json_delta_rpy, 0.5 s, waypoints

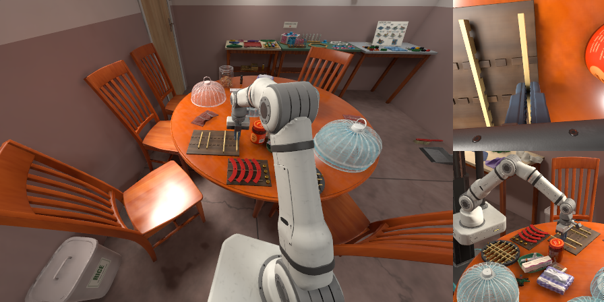R 610 279 46, 0 0 -100, 21 -98 0, 5. Camera 1 171 597, 66 18 -73, 26 -96 0

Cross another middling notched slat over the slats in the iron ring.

{"arm": {"position": {"x": -108.6, "y": -111.1, "z": 24.2}, "rotation": {"roll": -5.4, "pitch": -0.9, "yaw": 0.1}, "grip": 0.00}}
